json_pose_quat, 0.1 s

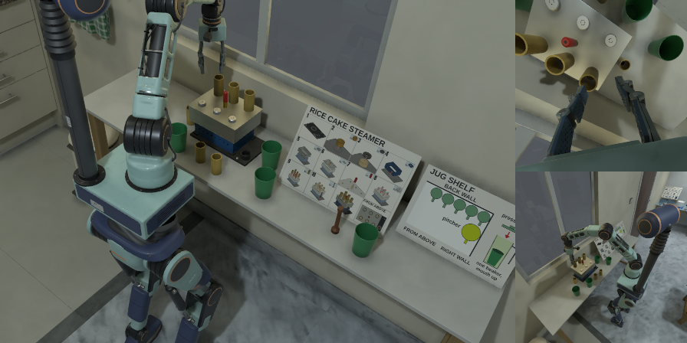R 577 198 265, 0 -1 -100, -68 74 0, 57. Base. Camera -737 -800 1308, 63 37 -69, 55 -83 6
{"arm": {"position": [0.577, 0.198, 0.265], "rotation": [0.002, 0.362, -0.932, 0.003], "gripper": 0.057}, "base": [0.000, 0.000, 0.000]}

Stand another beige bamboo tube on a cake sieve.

{"arm": {"position": [0.556, 0.230, 0.260], "rotation": [0.002, 0.427, -0.904, 0.003]}}
